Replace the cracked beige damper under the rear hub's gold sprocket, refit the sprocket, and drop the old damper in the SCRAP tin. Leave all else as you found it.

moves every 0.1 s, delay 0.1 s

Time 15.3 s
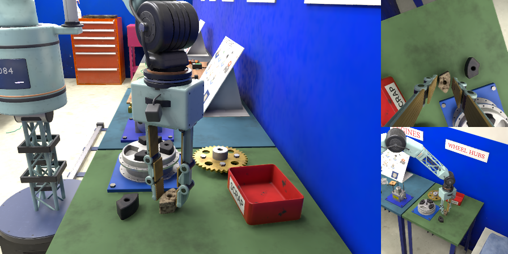C522 R491594394500600500408500540045e429434461

R492473499500500500505
R483475497
R474482495
R465495494
R460503493
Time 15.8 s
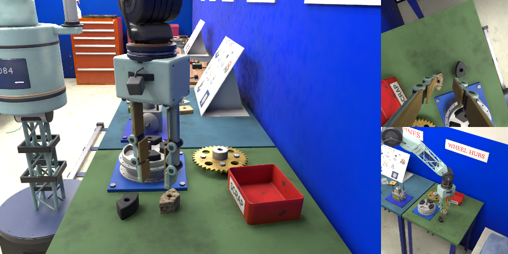C522 R482583393501600499408501540050e424422462

R464509494
R474512495
R485513497
R492510499
R497505500
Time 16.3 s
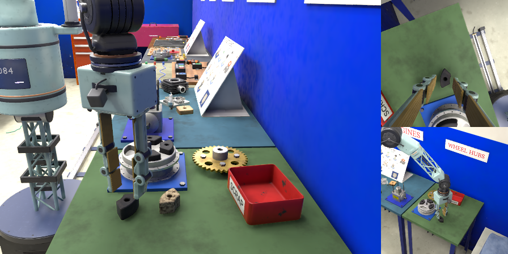C522 R468588390501600500408501540050e416419457

hold
hold
hold
R500505500
R500509499
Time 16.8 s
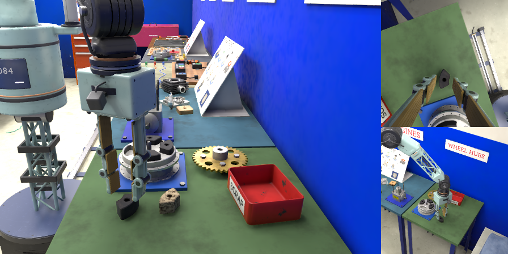C522 R468589390500600500408500540050e417420456

R500512499
R500511500500499500500
R500510500
R501507500
R500503500
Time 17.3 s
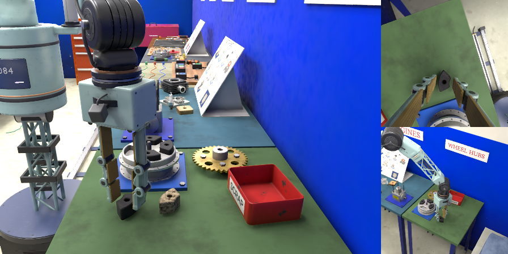C522 R468594390500600500408500539050e418424455

R500500500
R500500500500500500460
R500500500500500500460
R500500500500500500460
R500500500500500500460
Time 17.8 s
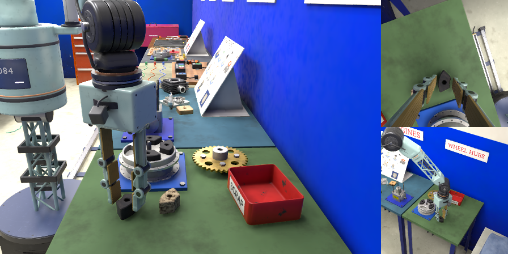C522 R468595390500600500408500539043e418425455

R500500500500500500464
R500500500
hold
hold
hold
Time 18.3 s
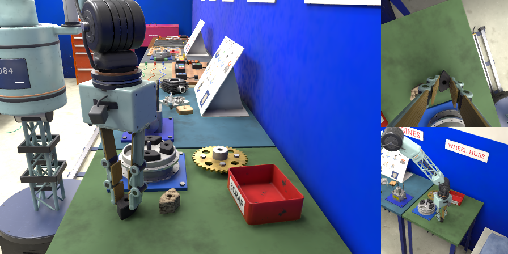C522 R468595390500600500408500539031e418425455

hold
R500493500500497500500
R500485501500493500500
R500474505500487500500
R499467511500483500500
R498462521500481501500
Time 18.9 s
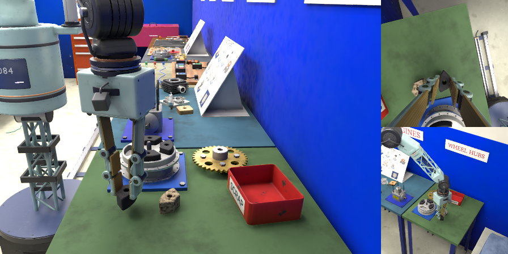C522 R468589391500600500404500530031e417420457

R496462532501480501500
R496469540501480501500
R496474544502480501500
R495479547502480502500
R495483547502480502500
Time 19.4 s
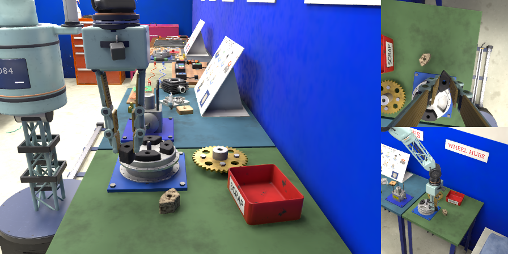C522 R466570410501600498401501490031e415398469

R496489546502480502500
R496496541502480501500
R497507531502480501500
R497514521502480501500
R499516510502480501500
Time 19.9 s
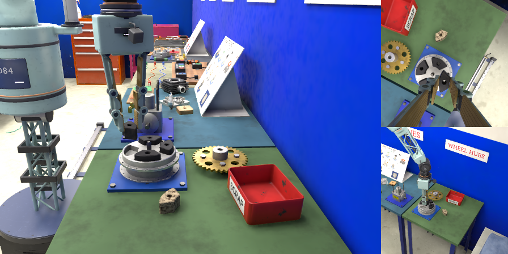C522 R463568430501600498411500455031e416386480

R500512504502479501500
R500506501501473500500
R500502500500465500500
R500500501500460499500
R500500500500459500500
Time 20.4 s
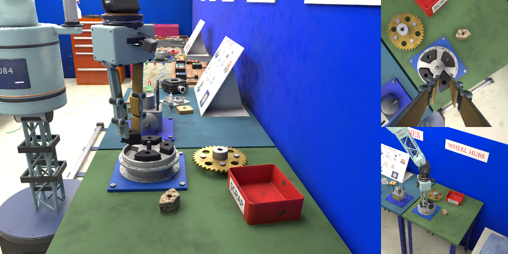C522 R463572432500600500445500417031e418390479

R500500500500458500500
R500499500500458500500
R500500500500458500500
R500500500500459500500
R500500500500458500500
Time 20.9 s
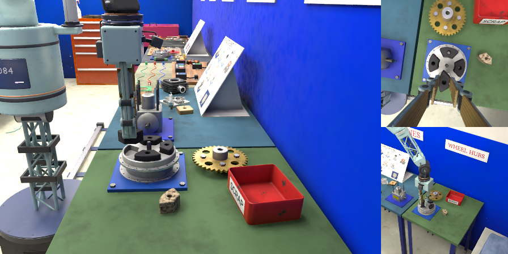C522 R463572432500600500518500402031e418389479

R500499500500458500500
R500500500500458500500
R500500500500458500500
R500500500500458500500
R500499500500458500500
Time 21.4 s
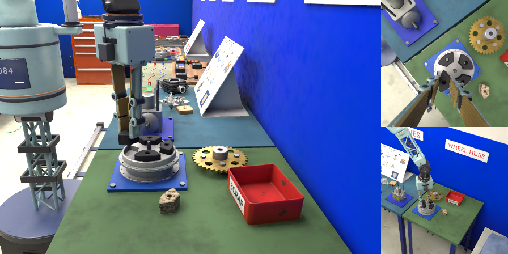C522 R463572432500600500581500442031e418390479

R500500500500459500500
R500500500500463500500
R500500500500469499500
R500500500500482500500
R500500500500494500500
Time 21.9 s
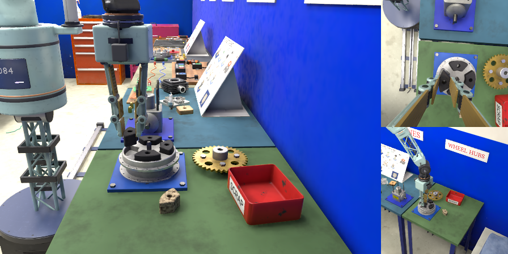C522 R463572432500600500600500504031e418389479

hold
R500500500500500500500
hold
hold
R500503501
R500508501
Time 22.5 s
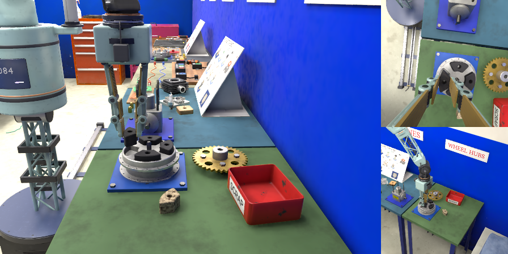C522 R463573432500600500600500506031e418390479

R500512500500499500500
R500513500
R500513500
R500513500
R500512500
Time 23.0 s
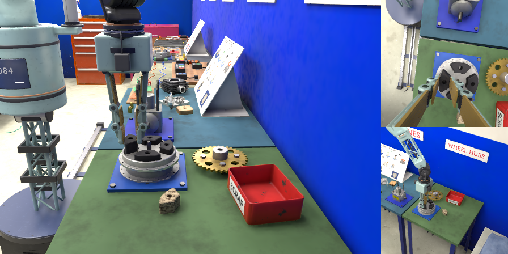C522 R463578432500600500600500507031e420394477

R500512500
R500512500
R500511500
R500511500
R500514500
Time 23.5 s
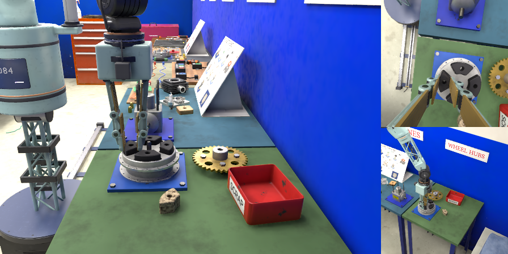C522 R463582432500600500600500507031e421397476

R500515500
R500517500
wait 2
R500509500
R500502500500500500511
R500500500
hold
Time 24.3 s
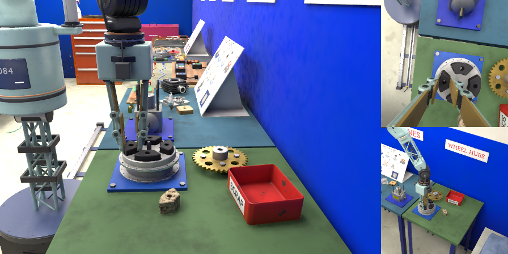C522 R463582432500600500600500507031e421396476

hold
hold
hold
R500492500
R501482500
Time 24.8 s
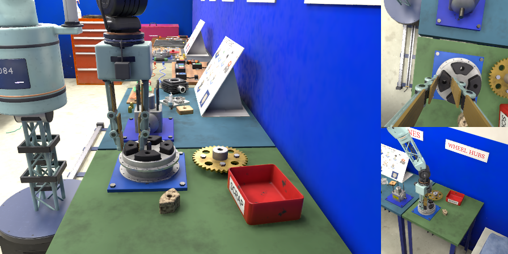C522 R463582432500600500600500507042e421396476

R503467501500502500500
R506458501500505500514
R514458503500509500500
R523467504501513500500
R536486506501515501500
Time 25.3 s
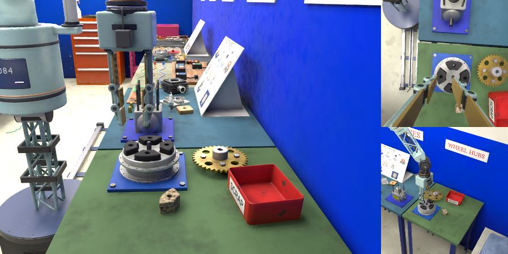C522 R466566433501600499600499500047e417385482

R545500507501516501500
R552514510500516500500
R553521510500515499500
R552524510500515499500
R553526509500515499500
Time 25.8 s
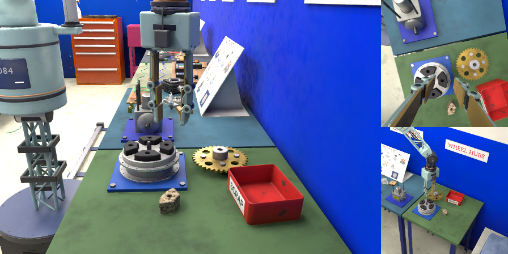C522 R491567438499600501595501469056e429393487

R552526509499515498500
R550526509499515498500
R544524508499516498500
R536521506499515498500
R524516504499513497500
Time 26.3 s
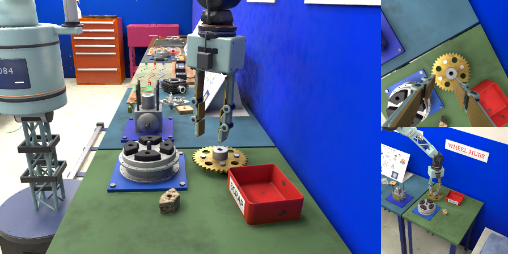C522 R514578442498600501584502446056e445413491

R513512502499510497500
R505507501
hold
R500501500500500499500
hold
